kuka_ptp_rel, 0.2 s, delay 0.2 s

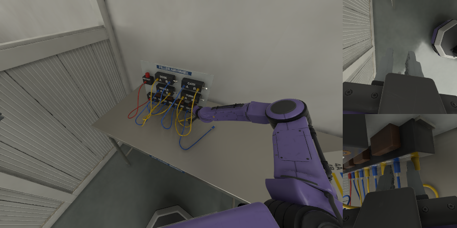R joints 105 40 38 85 14 23 -26, 699 -283 90, 79 9 -61, -42 -64 -64, 25. L joints 135 62 53 51 -22 -120 -17, 534 566 383, 19 -20 -96, -71 -71 0, 25. Torso joints 825. Base. Head -11 46. Camera 129 -16 692, 68 -13 -72, -19 -98 0

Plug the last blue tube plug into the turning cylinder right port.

R: PTP_REL {A1 3.91, A2 -2.33, A3 -5.36, A4 4.59, A5 3.15, A6 11.79, A7 -6.42}
R: GRIP(25.4)
L: PTP_REL {A1 -0.02, A2 -0.05, A3 0.00, A4 -0.01, A5 0.01, A6 0.02, A7 0.02}
